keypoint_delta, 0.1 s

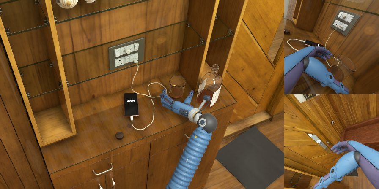R 767 777 763, -59 30 75, 81 27 52, 116, tips 15 -27 139, 23 111 142, 6 111 142, -11 111 137. L 213 1277 1093, -4 25 97, 100 0 4, 116, tips 15 24 140, 23 -107 142, 6 -107 142, -11 -108 138. Camera 1331, 3 76 64, 100 -3 0

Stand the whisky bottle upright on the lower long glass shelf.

R500500500500500500500500500 L505493458494500500503499500t500498501i500501500m500501500r500501500
